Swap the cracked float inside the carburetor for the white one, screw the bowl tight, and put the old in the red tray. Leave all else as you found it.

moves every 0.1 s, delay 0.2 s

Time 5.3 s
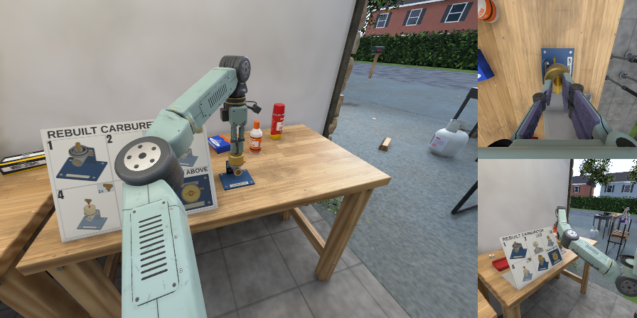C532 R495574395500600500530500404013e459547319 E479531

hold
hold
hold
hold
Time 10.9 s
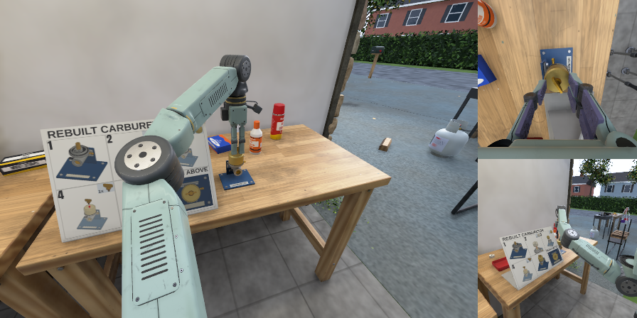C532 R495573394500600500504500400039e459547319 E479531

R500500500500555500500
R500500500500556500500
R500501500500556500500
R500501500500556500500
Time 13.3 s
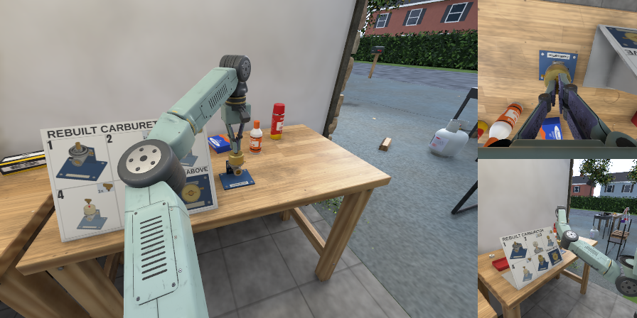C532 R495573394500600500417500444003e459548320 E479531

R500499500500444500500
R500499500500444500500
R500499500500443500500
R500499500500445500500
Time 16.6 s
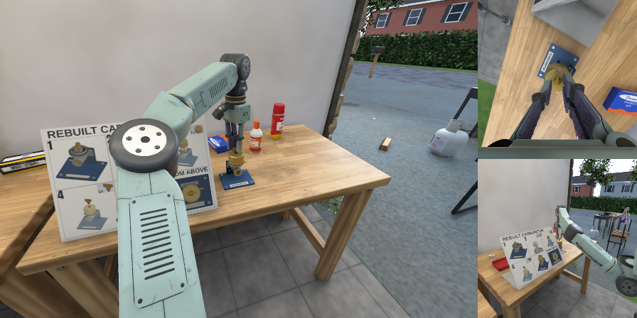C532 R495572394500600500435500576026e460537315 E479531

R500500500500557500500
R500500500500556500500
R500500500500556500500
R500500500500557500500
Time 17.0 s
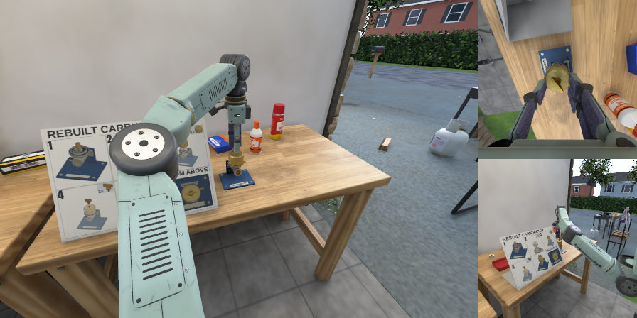C532 R495572394500600500508500600039e460540316 E479531

R500501500500556500500
R500500500500557500500
R500500500501556500500
R500500500501556500500
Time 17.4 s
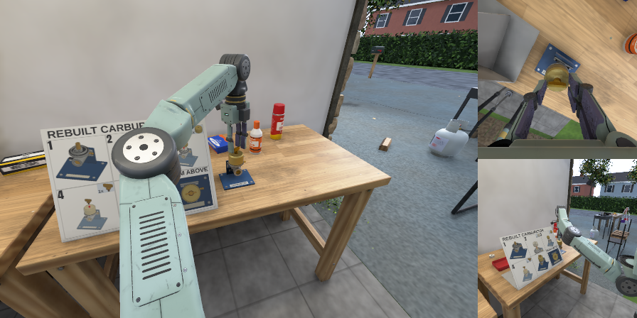C532 R495573394500600500579500561039e459542318 E479531

R500501500500556500500
R500500500500556500500
R500500500500555500500
R500500500500556500500
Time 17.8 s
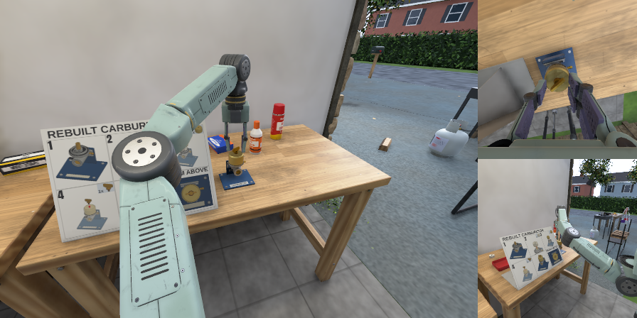C532 R496573394500600500598500482039e459544318 E479531

R501501500500556500500
R500501500500556501500
R500500500500555500500
R500500500500557500500
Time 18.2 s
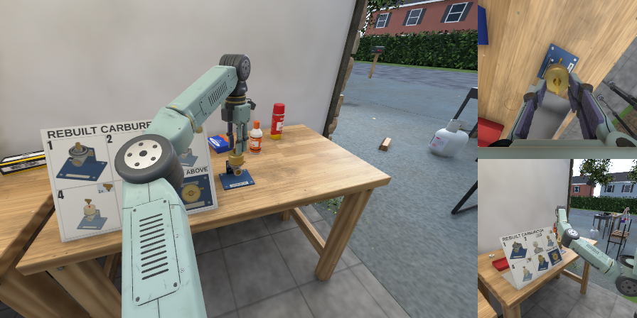C532 R495573394500600500553500415039e459546319 E479531

R500500500500556500500
R500500500500557500500
R500500500500556500500
R500500500500555500500
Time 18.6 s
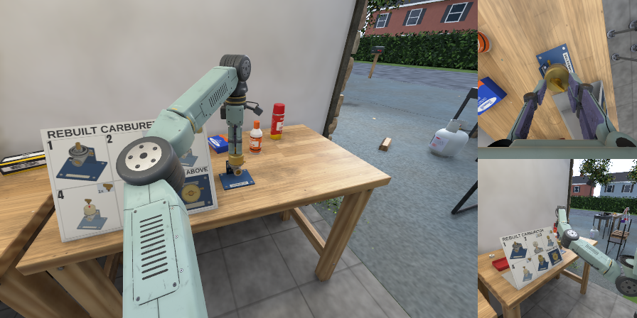C532 R495573394500600500472500404039e459547320 E479531

R500500500500556500500
R500500500500557500500
R500501500500555500500
R500501500500555500500
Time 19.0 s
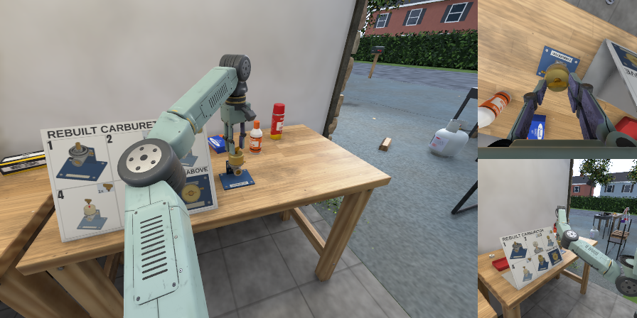C532 R495573394500600500410500457039e459548320 E479531

R500500500500552500500
R500500500500533500500
R501500500500513500500
hold
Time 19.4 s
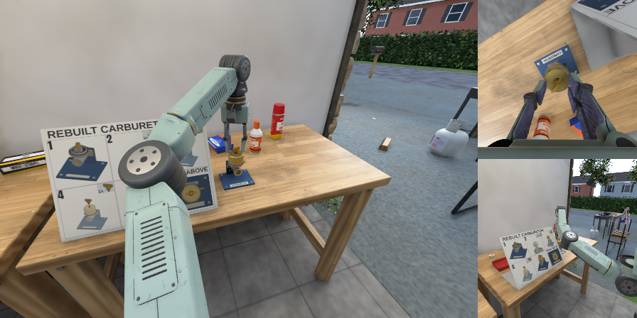C532 R495573394500600500405500531039e459549321 E479531

R500500500500500500473
hold
hold
hold
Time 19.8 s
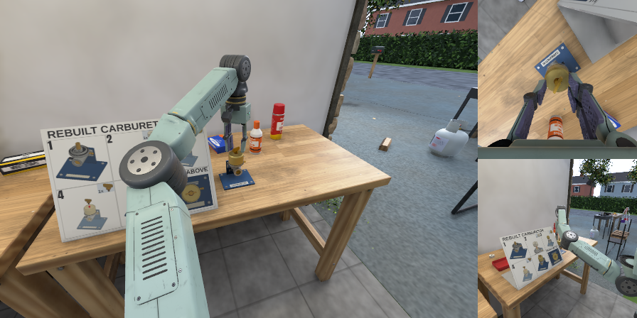C532 R495573394500600500407500536038e459549321 E479531

hold
hold
R501499500500496500487
R501499500500477500500
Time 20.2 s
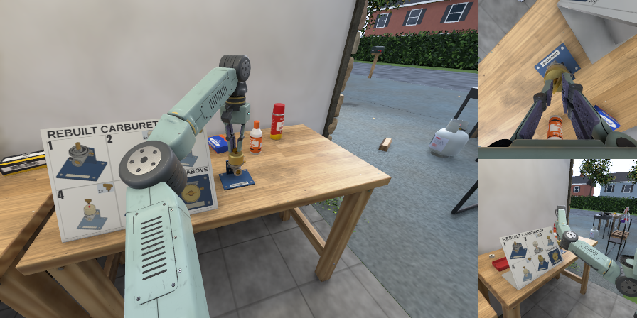C532 R495573394500600500407500536012e459549321 E479531

R501499500500456500500
R501500500500446500500
R500499500500444500500
R500499500500444500500e500500500
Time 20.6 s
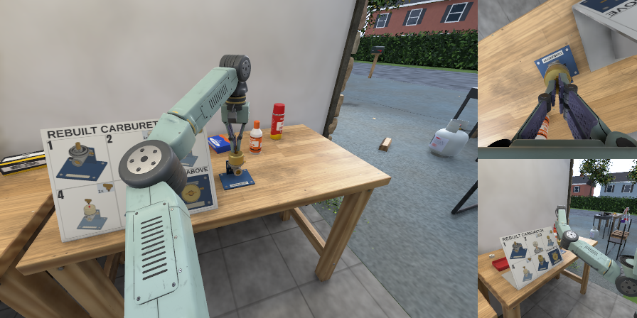C532 R495573394500600500400500492004e459548320 E479531

R500499500500445500500
R500499500500443500500
R500499500500443500500
R500499500500444500500
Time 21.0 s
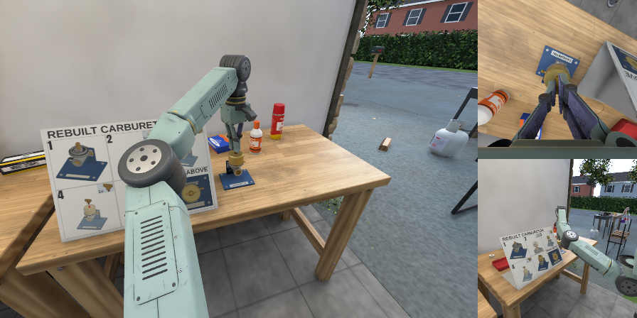C532 R495573394500600500438500421003e459548320 E479531

R500499500500444500500
R500499500500443500500
R500499500500443500500
R500499500500444500500
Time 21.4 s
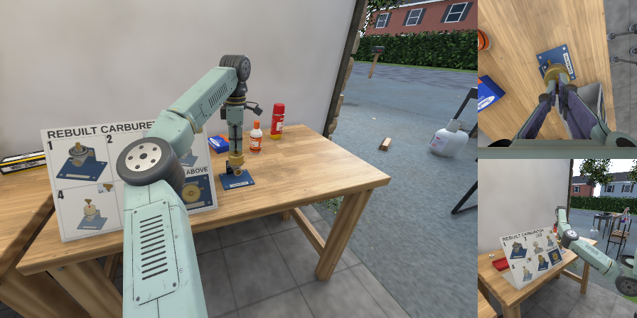C532 R495573394500600500517500401003e459547319 E479531

R500498500500445500500
R500498500500445500500
R500498500500444501500
R500498500500444501500
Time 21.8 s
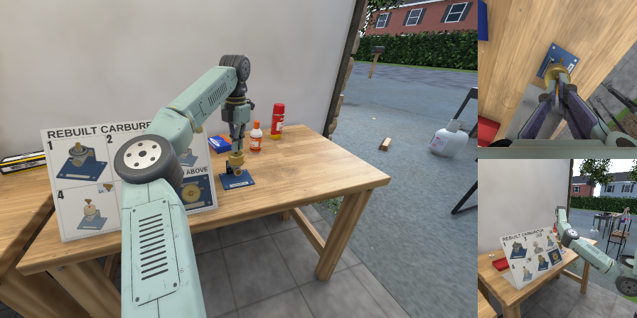C532 R495573394500600500585500447003e459545318 E479531

R500498500500444500500
R500498500500445500500
R500498500500444500500
R500498500500444500500
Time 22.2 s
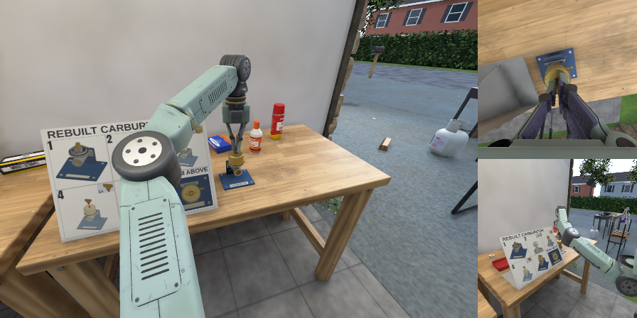C532 R495573394500600500596500527003e459543317 E479531

R500498500500444500500
R500498500500444500500e502497499
R500498500500444500500
R500497500500443500500
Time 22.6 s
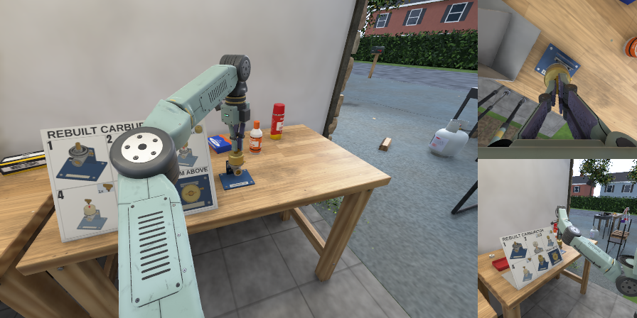C532 R495573394500600500545500589003e459541317 E479531

R500497500500443500500
R500497500500445500500
R500497500500448500500
R500497500500468500500
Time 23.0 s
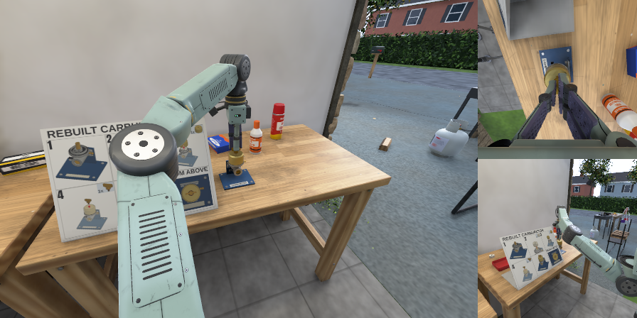C532 R495573394500600500463500593003e460538315 E479531

R500497500500487500500
hold
hold
R500497500500501500513
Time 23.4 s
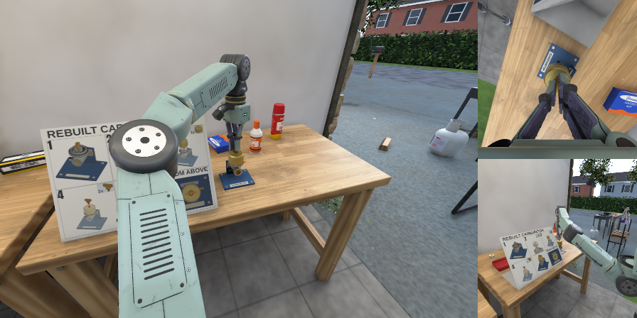C532 R495573394500600500430500571003e460537315 E479531

hold
hold
hold
hold
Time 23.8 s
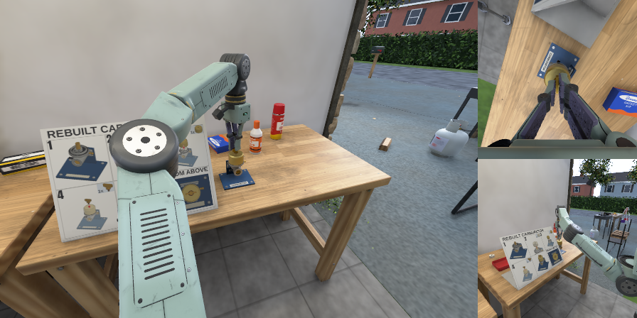C532 R495572394500600500430500571013e461537315 E479531

hold
R500501500500504500520
R500501500500523500500
R500500500500544500500
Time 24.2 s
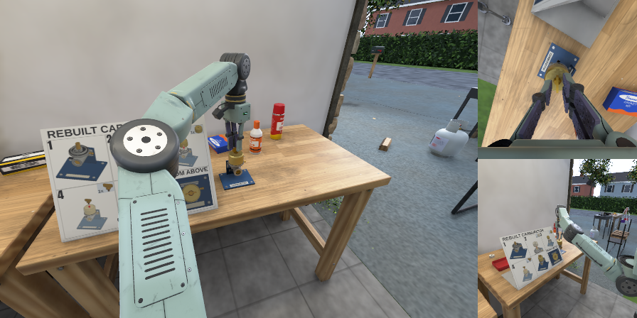C532 R495572394500600500431500572019e461537315 E479531

R500500500500554500500
R500500500500556500500
R500500500500557500500
R500500500500556500500
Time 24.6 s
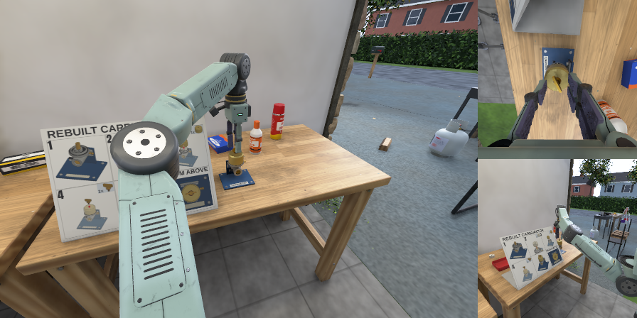C532 R495572394500600500487500599039e460540316 E479531

R500501500500556500500
R500501500500556500500
R500500500501556500500
R500500500500555500500
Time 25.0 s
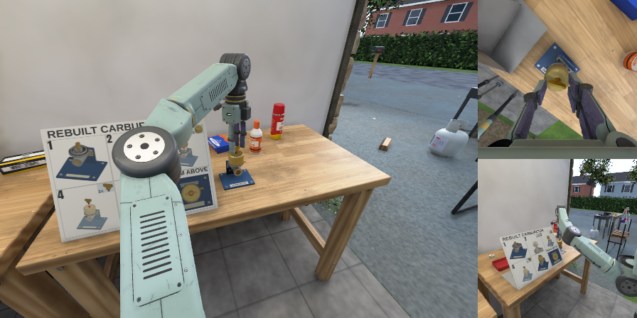C532 R495572394500600500565500576039e460542317 E479531

R500500500500557500500
R500501500500556500500
R500500500500556500500
R500500500500556500500
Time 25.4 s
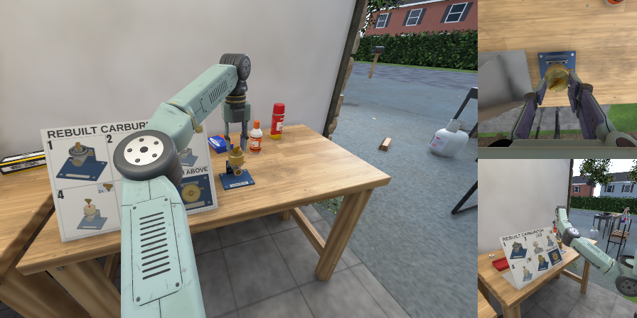C532 R495572394500600500600500503039e459544318 E479531

R501500500500556500500
R500500500500556500500
R500500500500555500500
R500500500500556500500
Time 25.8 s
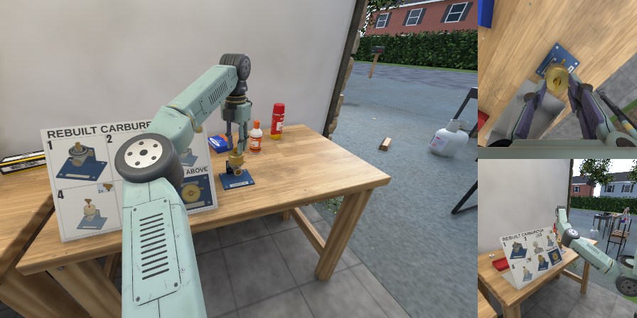C532 R495572394500600500569500428039e459545319 E479531

R500501500500557500500
R500501500500556500500
R500500500500556500500
R500500500500556500500
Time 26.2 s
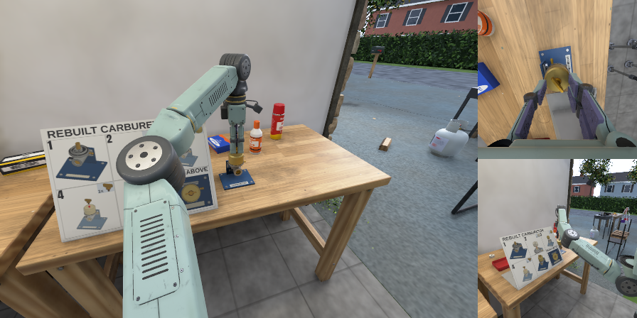C532 R495573394500600500493500400039e459547320 E479531

R500500500500556500500
R500500500500556500500
R501500500500556500500
R501500500500556500500
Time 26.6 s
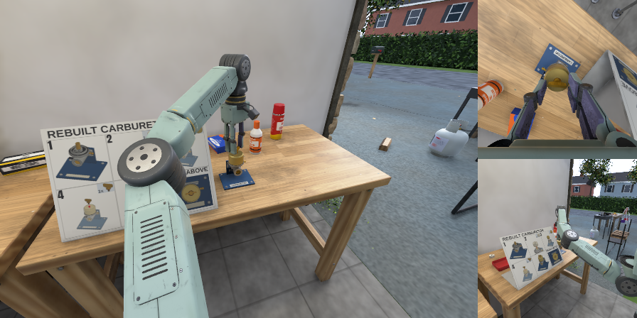C532 R495573394500600500421500438039e459548320 E479531

R500501500500556500500
R500501500500551500500
R500500500500532500500
R500500500500512500500
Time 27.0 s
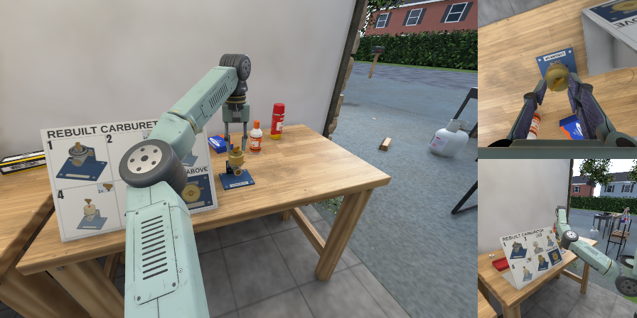C532 R495573394500600500401500517039e459549321 E479531

R500500500
R500500500500500500473
hold
hold
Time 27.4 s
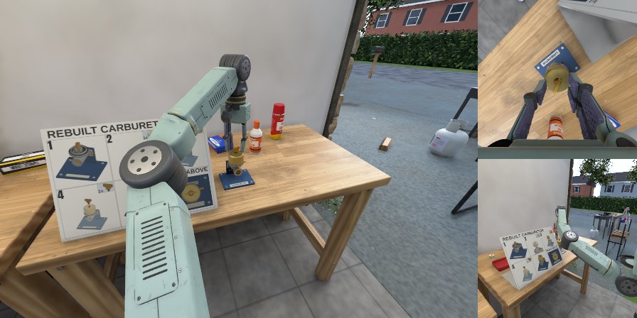C532 R495573394500600500407500536039e459549321 E479531

hold
hold
hold
R501500500500496500488
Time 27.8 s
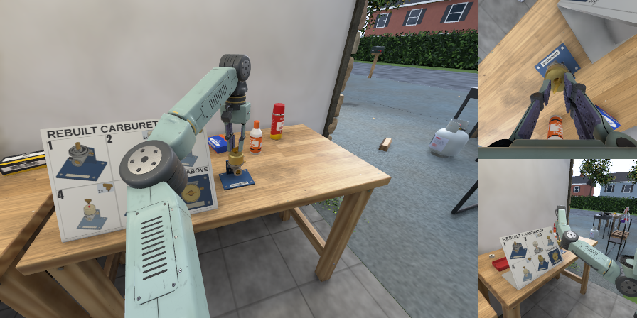C532 R495573394500600500407500536015e459549321 E479531

R501500500500476500500
R501499500500456500500
R500499500500446500500
R500499500500443500500e500500500
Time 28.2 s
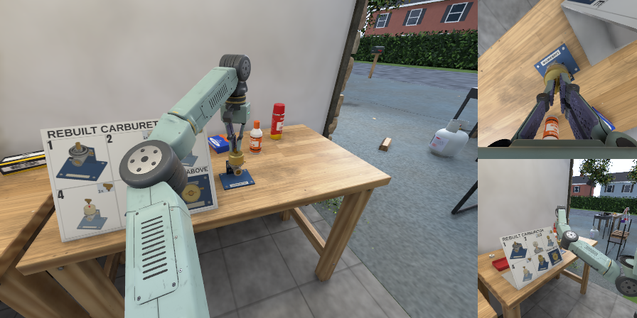C532 R495573394500600500401500513004e459549320 E479531

R500499500500444500500
R500499500500444500500
R500499500500444500500
R500498500500443500500
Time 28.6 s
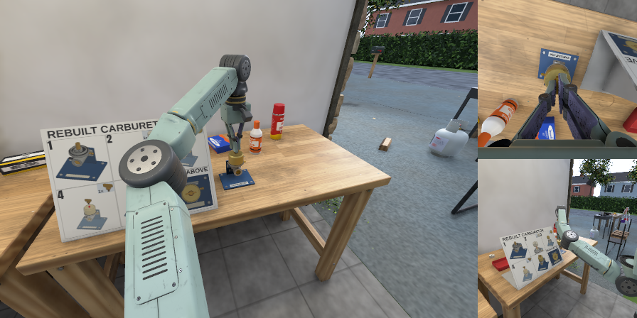C532 R495573394500600500423500436003e459548320 E479531

R500498500500444500500
R500498500500443500500
R500498500500445500500
R500498500500445500500
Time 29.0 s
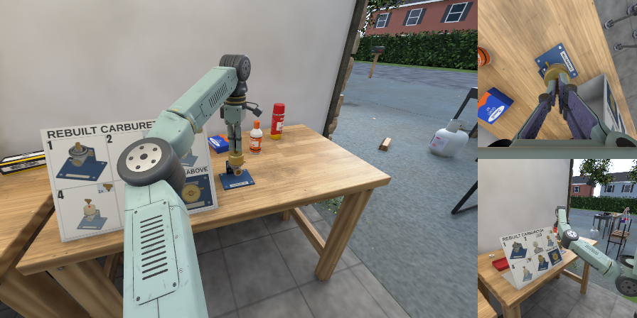C532 R495573394500600500497500400003e459547320 E479531

R500498500500444500500
R500498500500443500500
R500498500500445501500
R500498500500444501500
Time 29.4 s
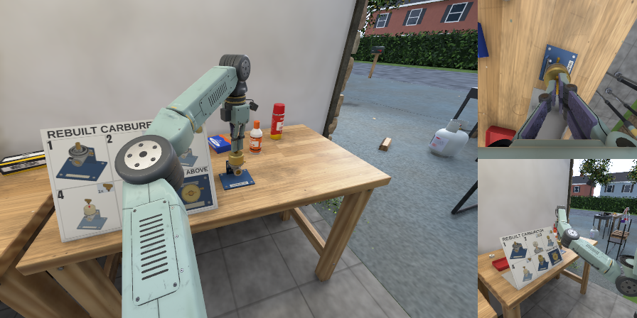C532 R495573394500600500572499431003e459545319 E479531

R500498500500444500500
R500498500500443500500
R500497500500443500500
R500497500500445500500
